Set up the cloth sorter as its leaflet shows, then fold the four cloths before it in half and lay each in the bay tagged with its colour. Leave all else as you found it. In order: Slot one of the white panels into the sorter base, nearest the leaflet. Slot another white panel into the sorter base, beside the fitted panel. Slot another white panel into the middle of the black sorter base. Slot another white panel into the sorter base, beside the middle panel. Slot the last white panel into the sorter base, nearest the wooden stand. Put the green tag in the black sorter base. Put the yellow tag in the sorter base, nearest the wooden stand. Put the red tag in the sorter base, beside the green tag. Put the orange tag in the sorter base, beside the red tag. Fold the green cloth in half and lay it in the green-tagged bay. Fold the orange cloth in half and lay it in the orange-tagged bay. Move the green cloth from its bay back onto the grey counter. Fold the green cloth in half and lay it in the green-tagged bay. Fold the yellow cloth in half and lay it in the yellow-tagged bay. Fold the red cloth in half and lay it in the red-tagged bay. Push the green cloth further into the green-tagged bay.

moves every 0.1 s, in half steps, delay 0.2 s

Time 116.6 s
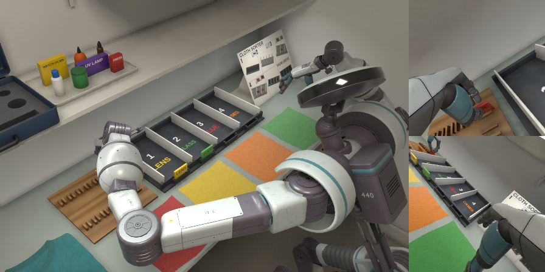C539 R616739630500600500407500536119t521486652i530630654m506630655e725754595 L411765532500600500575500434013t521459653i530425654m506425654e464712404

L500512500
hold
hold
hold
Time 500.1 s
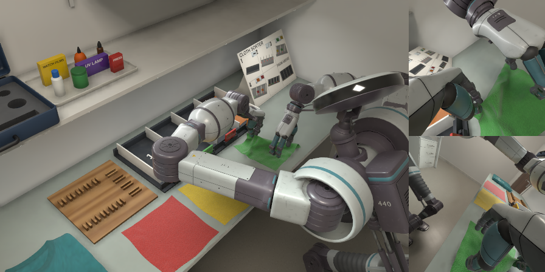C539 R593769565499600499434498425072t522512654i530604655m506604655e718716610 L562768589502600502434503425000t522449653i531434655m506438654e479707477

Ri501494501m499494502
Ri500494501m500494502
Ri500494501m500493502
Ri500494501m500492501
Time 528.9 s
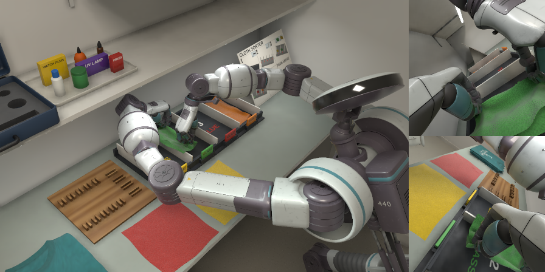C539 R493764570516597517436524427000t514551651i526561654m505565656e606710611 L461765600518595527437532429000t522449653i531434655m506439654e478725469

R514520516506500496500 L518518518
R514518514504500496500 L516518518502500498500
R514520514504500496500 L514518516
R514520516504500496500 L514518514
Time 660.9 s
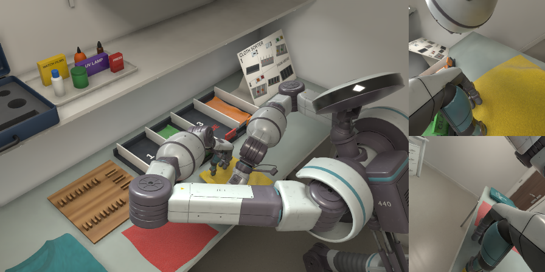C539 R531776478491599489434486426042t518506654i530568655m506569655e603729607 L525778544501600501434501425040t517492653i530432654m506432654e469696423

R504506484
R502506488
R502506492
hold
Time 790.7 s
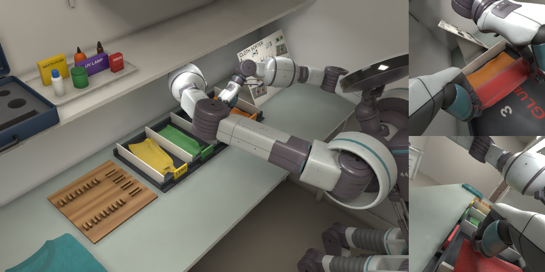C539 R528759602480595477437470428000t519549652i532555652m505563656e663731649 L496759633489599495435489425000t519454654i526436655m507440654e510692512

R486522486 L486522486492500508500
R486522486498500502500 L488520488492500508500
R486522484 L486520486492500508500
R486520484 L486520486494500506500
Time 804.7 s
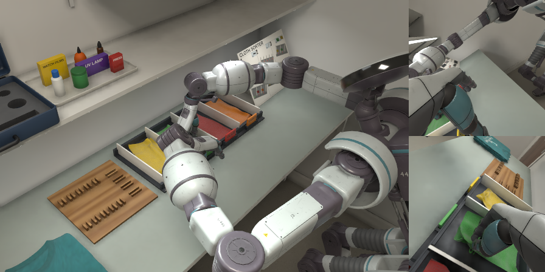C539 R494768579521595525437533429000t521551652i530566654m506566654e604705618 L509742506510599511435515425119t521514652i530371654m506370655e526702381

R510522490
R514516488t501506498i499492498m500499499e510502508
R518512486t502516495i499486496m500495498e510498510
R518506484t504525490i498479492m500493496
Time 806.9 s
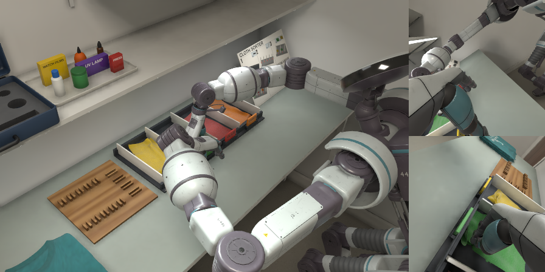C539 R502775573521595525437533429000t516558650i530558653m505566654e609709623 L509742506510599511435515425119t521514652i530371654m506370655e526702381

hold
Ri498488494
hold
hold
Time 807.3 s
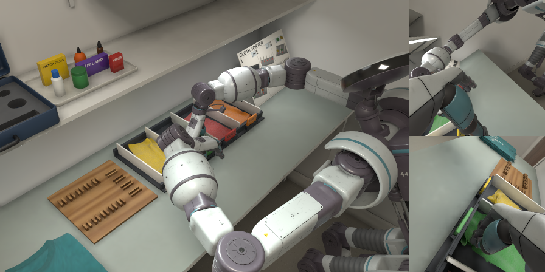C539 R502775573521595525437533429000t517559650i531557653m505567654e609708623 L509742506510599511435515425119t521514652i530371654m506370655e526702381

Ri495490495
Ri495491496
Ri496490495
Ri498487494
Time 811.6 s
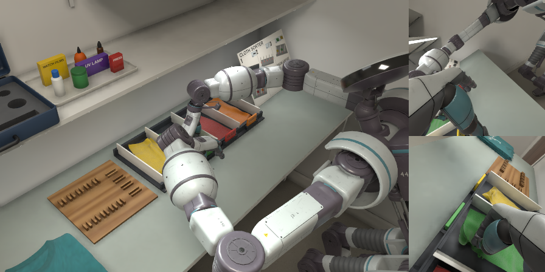C539 R497775577521595524437532429000t514559650i527556652m505568655e606709620 L509741506510599511435515425119t521514652i530371654m506370655e526702381

hold
hold
hold
hold
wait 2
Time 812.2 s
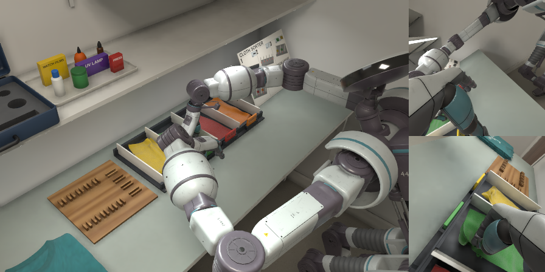C539 R497775577521595525437532429000t514559650i527556652m505568655e606708620 L509741506510599512435515425119t521514652i530371654m506370655e526702381

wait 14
R500490500
R498476500
R498458498498500502500
R502446496494500504500
R512438496488500510500e526484526
R516440498484500514500e540490536
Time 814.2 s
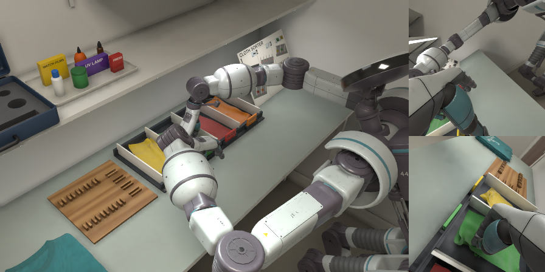C539 R496770577521595524437532429000t514559650i527556652m505568655e606707620 L509742506510599511435515425119t521514652i530371654m506370655e526702381

R512462504488500510500t509509497i502497498m501492496
R506486502494500504500
Rt509511496i502496497
Rt508513495i501494497m501491496
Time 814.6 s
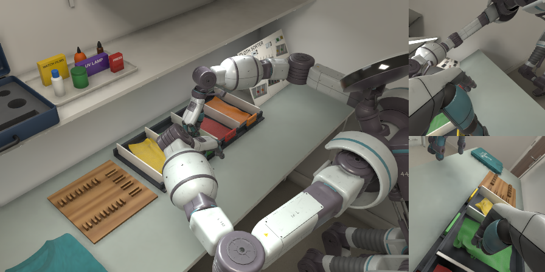C539 R499759577513598516435521427000t514559650i528556652m505568655e612704626 L510741506510599512435515425119t521514652i530371654m506370655e526702381

Rt506507497i501498499m501494497
Rt504499500i501503501m500496498
Rt503493502i501507503m500498500
R502494500498500502500t502492502i502508503m499500500
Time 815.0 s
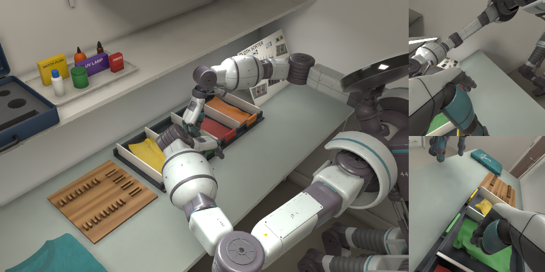C539 R499759576513598515435520426000t517560650i531556652m505568655e612705626 L509742506510599512435515425119t521514652i530371654m506370655e526702381

R518474496490500508500t500476506i503524507m499517504
R538456492484500514500t500447506i505550507m499543504
R560458486486500514500t503437502i505563500m501559499
R574470480488500510500t503449496i499544496m502544496e574502548
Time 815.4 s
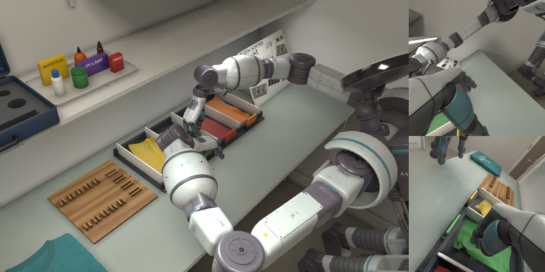C539 R500757576511599512435516426000t516554651i533564655m504572656e615705628 L509742506510599512435516425119t521514652i530371654m506370655e526702381

R580482475492500506500t503471495i497528494
R580488475494500504500i495511497m501507498
R580492473494498502500t501496499
R582490475494500502500t501500500m500501499e564502530
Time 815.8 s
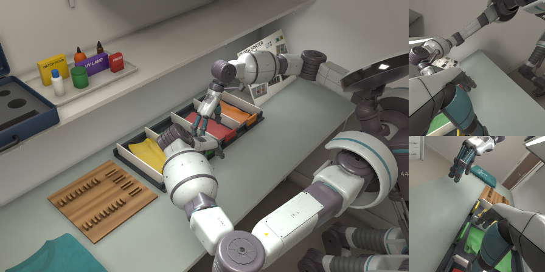C539 R514750572502600504434505425117t519489652i534625655m505629656e629706638 L509741506510599512435515425119t521514652i530371654m506370655e526702381

R582488475494500502500i499500500e564498528
R582488475494500502500i499500500e564500526
R582490475494500502500e562502522
R580490475494500502500t501501500i499499500e562502520
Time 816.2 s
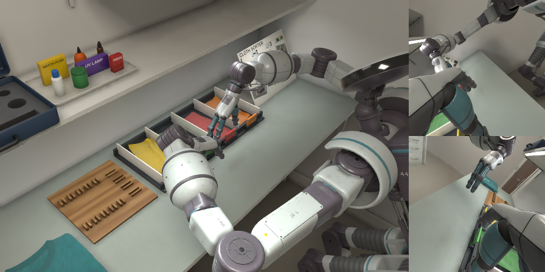C539 R531747567499600501434500425119t520486651i531630653m505631655e643706645 L509742506510599512435516425119t521514652i530371654m506370655e526702381

R582490475494498502500e562502518
R582490475494498502500t501500500
R580488475494500502500
R578488476496500502500
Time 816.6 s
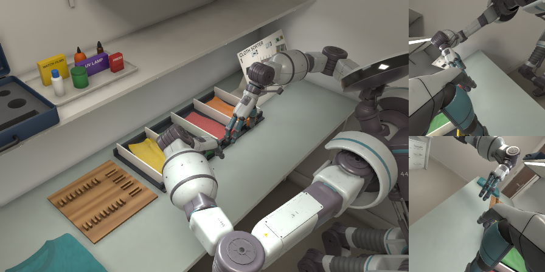C539 R549745561497600497434496425119t521487652i530629654m505631655e656707650 L509742506510599512435516425119t521514652i530371654m506370655e526702381

R570492478496500502500e556498510
R558492480496500502500e548496508
R544494486e536498506
R530496490e522502504
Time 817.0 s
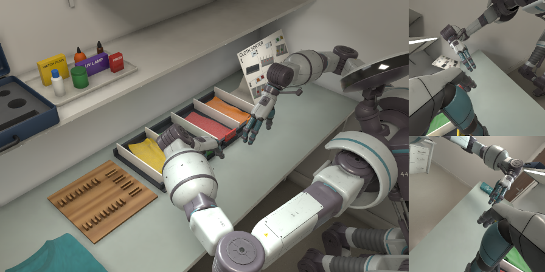C539 R565743557494600494434492425119t522486651i530629653m505631655e669707653 L509741506510599512435516425119t521514652i530371654m506370655e526702381

R514498496e510500502
R504500500498500500500e506500500
hold
hold
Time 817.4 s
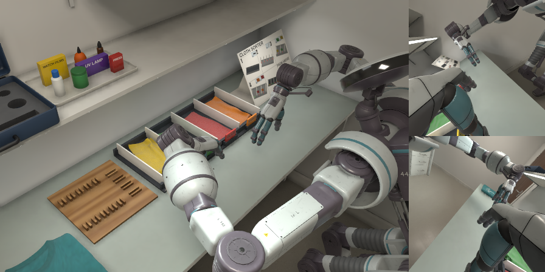C539 R572742555493600493434491425119t522486651i530629653m505631655e675707654 L509742506510599512435515425119t521514652i530371654m506370655e526702381

hold
hold
hold
hold
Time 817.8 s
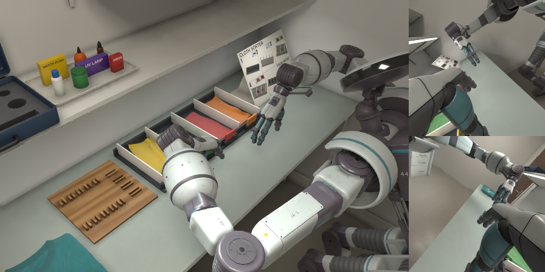C539 R572742555493599493434490425119t522486651i530629653m505631655e675707654 L509742506510599511435515425119t521514652i530371654m506370655e526702381

hold
hold
hold
hold
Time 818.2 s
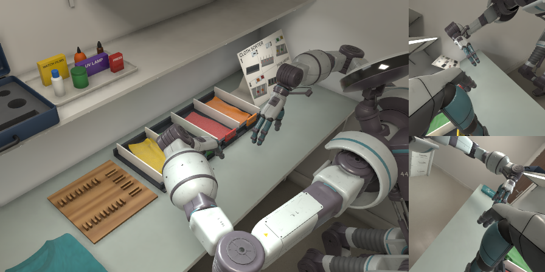C539 R572742555493599493434490425119t522486651i530629653m505631655e675707654 L509742506510599511435515425119t521514652i530371654m506370655e526702381

hold
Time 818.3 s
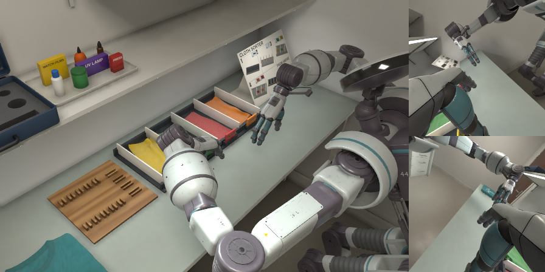C539 R572742555493599493434490425119t522486651i530629653m505631655e675707654 L509742506510599511435515425119t521514652i530371654m506370655e526702381

hold
hold
hold
hold
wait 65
done
